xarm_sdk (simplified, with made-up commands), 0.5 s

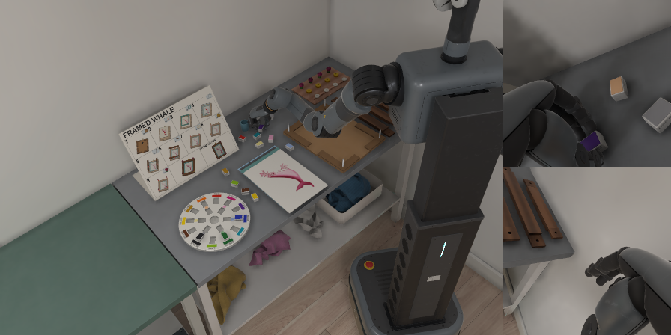R 292 -172 940, 1 1 -100, 92 -39 1, 96, tips 17 -13 122, 29 106 123, 6 107 125, -18 107 121. L 579 523 821, 0 0 -100, -46 -89 0, 21, tips 17 -27 124, 25 -66 125, 6 -65 125, -13 -40 67. Base. Camera -1047 619 2252, 69 -1 -72, -12 -99 -10
right.set_servo_cartesian([291.6, -171.7, 939.8, 179.6, -0.6, 66.9])
right.set_gripper_position(850)
right.move_thumb(16.9, -12.7, 121.9)
right.move_index(29.1, 106.0, 123.5)
right.move_middle(5.6, 107.0, 124.6)
right.move_ring(-18.0, 106.8, 121.1)
left.set_servo_cartesian([579.3, 522.7, 821.5, 179.8, -0.1, -27.6])
left.set_gripper_position(189)
left.move_thumb(16.8, -27.4, 123.5)
left.move_index(25.2, -65.6, 124.6)
left.move_middle(5.6, -65.1, 124.6)
left.move_ring(-13.1, -40.2, 66.8)
base.move(0.0, 0.0, 0.0)

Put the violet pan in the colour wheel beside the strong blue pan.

right.set_servo_cartesian([291.6, -171.6, 939.8, 179.6, -0.6, 66.9])
right.move_thumb(16.8, -12.7, 121.9)
left.set_servo_cartesian([578.7, 522.9, 821.7, 179.8, -0.2, -27.6])
left.set_gripper_position(17)
left.move_thumb(17.7, -38.1, 120.9)
left.move_index(24.9, -59.3, 123.9)
left.move_middle(5.6, -58.7, 123.1)
left.move_ring(-13.1, -40.2, 64.8)
